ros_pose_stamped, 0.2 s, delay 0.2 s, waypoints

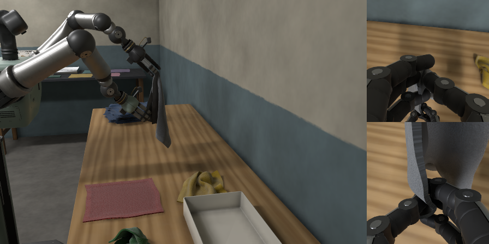R 622 16 219, 72 23 -66, 29 -96 -1, 0, tips 0 -9 146, 23 -6 144, 0 8 149, -23 -4 143. L 668 11 440, 71 2 -71, 3 -100 0, 1, tips 0 4 142, 23 -2 143, 0 -15 148, -23 -3 144. Base. Camera 488 -1581 674, 19 94 -29, 98 -19 0
right_pose: {position: {x: 0.6219, y: 0.0164, z: 0.2195}, orientation: {x: -0.900, y: -0.132, z: -0.410, w: 0.066}}
right_gripper: {position: 0.0000}
right_thumb: {thumb_x: 0.0000, thumb_y: -0.0093, thumb_z: 0.1459}
right_index: {index_x: 0.0230, index_y: -0.0058, index_z: 0.1437}
right_middle: {middle_x: 0.0000, middle_y: 0.0080, middle_z: 0.1486}
right_ring: {ring_x: -0.0230, ring_y: -0.0043, ring_z: 0.1434}
left_pose: {position: {x: 0.6675, y: 0.0111, z: 0.4402}, orientation: {x: -0.924, y: -0.014, z: -0.382, w: 0.008}}
left_gripper: {position: 0.0012}
left_thumb: {thumb_x: 0.0000, thumb_y: 0.0037, thumb_z: 0.1420}
left_index: {index_x: 0.0230, index_y: -0.0021, index_z: 0.1435}
left_middle: {middle_x: 0.0000, middle_y: -0.0151, middle_z: 0.1479}
left_ring: {ring_x: -0.0230, ring_y: -0.0026, ring_z: 0.1436}
base: {forward: 0.0000, left: 0.0000, turn_left: 0.000}

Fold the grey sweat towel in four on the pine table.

right_pose: {position: {x: 0.6072, y: -0.0062, z: 0.2245}, orientation: {x: -0.899, y: -0.132, z: -0.412, w: 0.068}}
right_thumb: {thumb_x: 0.0000, thumb_y: 0.0085, thumb_z: 0.1367}
right_index: {index_x: 0.0230, index_y: -0.0077, index_z: 0.1427}
right_middle: {middle_x: 0.0000, middle_y: -0.0069, middle_z: 0.1427}
right_ring: {ring_x: -0.0230, ring_y: -0.0051, ring_z: 0.1425}
left_pose: {position: {x: 0.6508, y: 0.0297, z: 0.4352}, orientation: {x: -0.923, y: -0.017, z: -0.384, w: 0.007}}
left_gripper: {position: 0.0000}
left_thumb: {thumb_x: 0.0000, thumb_y: -0.0034, thumb_z: 0.1386}
left_index: {index_x: 0.0230, index_y: -0.0029, index_z: 0.1435}
left_middle: {middle_x: 0.0000, middle_y: -0.0026, middle_z: 0.1435}
left_ring: {ring_x: -0.0230, ring_y: -0.0024, ring_z: 0.1431}
base: {forward: 0.0000, left: -0.0001, turn_left: 0.000}
